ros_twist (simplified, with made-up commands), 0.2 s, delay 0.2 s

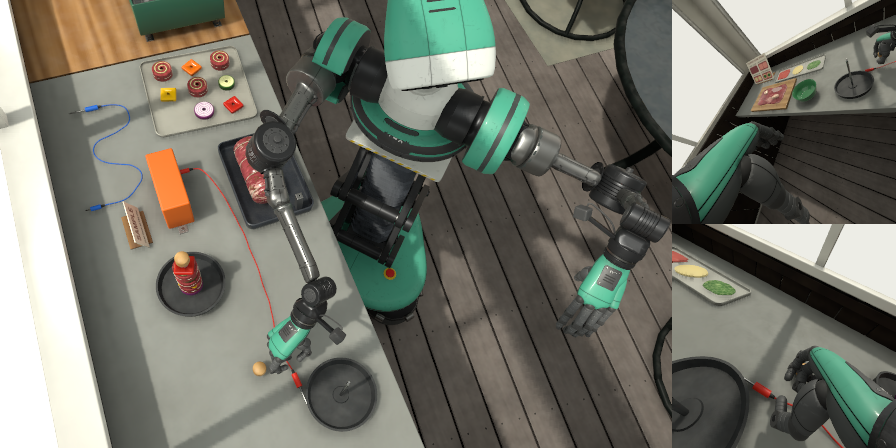R 672 21 52, 15 27 -95, 85 -52 -2, 12, tips 17 28 107, 18 66 107, 6 43 74, -10 40 66, -22 39 60. L 357 479 334, 0 0 -100, -100 0 0, 96, tips 15 12 123, 21 -106 124, 4 -106 125, -13 -107 122, -28 -104 102. Base. Camera 947 114 1422, -42 -11 -90, -44 89 10

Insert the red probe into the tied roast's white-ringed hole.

right_twist: {linear: {x: -0.001, y: 0.004, z: -0.014}, angular: {x: 0.00, y: 0.00, z: 0.00}}
right_gripper: {position: 0.012}
right_thumb: {thumb_x: 0.000, thumb_y: 0.000, thumb_z: 0.000}
right_index: {index_x: 0.000, index_y: 0.000, index_z: 0.000}
right_middle: {middle_x: 0.000, middle_y: 0.000, middle_z: 0.000}
right_ring: {ring_x: 0.000, ring_y: 0.000, ring_z: 0.000}
right_little: {little_x: 0.000, little_y: 0.000, little_z: 0.000}
left_twist: {linear: {x: 0.000, y: 0.000, z: 0.000}, angular: {x: 0.00, y: 0.00, z: 0.00}}
left_gripper: {position: 0.096}
left_thumb: {thumb_x: 0.000, thumb_y: 0.000, thumb_z: 0.000}
left_index: {index_x: 0.000, index_y: 0.000, index_z: 0.000}
left_middle: {middle_x: 0.000, middle_y: 0.000, middle_z: 0.000}
left_ring: {ring_x: 0.000, ring_y: 0.000, ring_z: 0.000}
left_little: {little_x: 0.000, little_y: 0.000, little_z: 0.000}
cmd_vel: {linear: {x: 0.000, y: 0.000}, angular: {z: 0.00}}
